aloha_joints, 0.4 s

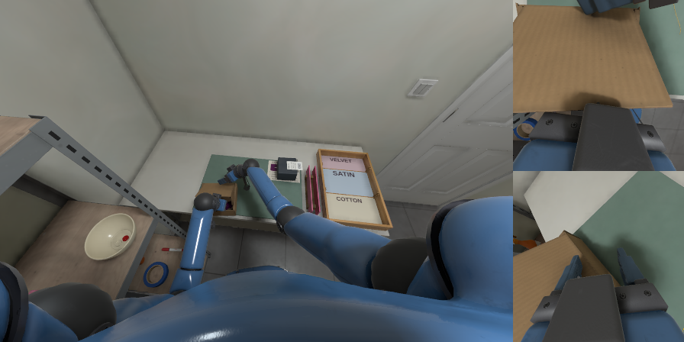R joints -20 29 54 38 -56 -39, 626 101 105, 27 64 -72, 74 -61 -27, 68. L joints -12 -6 106 2 -79 -6, 474 125 96, 36 -11 -93, -30 -95 0, 0. Torso joints 740. Base. Head -7 55. Camera 102 -9 896, 57 -7 -82, -12 -99 0
[-0.204, -0.098, 1.857, 0.037, -1.375, -0.099, 0.00, -0.346, 0.499, 0.944, 0.658, -0.980, -0.677, 0.72, 0.740, 0.000, 0.000, 0.000, -0.121, 0.960]

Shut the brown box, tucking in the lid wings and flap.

[-0.198, -0.122, 1.952, 0.040, -1.447, -0.103, 0.01, -0.359, 0.516, 0.876, 0.662, -0.939, -0.831, 0.72, 0.740, 0.000, 0.000, 0.000, -0.120, 0.959]
